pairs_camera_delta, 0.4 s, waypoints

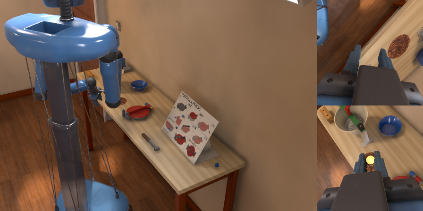R -280 -277 2537, -2 24 97, 100 0 2, 21. L -432 -27 2531, 9 56 82, 36 -79 50, 42. Base. Camera 1375, 1 -86 -51

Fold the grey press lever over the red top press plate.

R: position x=-1 y=-1 z=+2 rotation rx=-0.1 ry=+0.1 rz=+0.0 grip=-21 | L: position x=-1 y=+0 z=+2 rotation rx=-0.1 ry=+0.1 rz=-0.1 | base forward=-17 left=-23 turn_left=-1.5
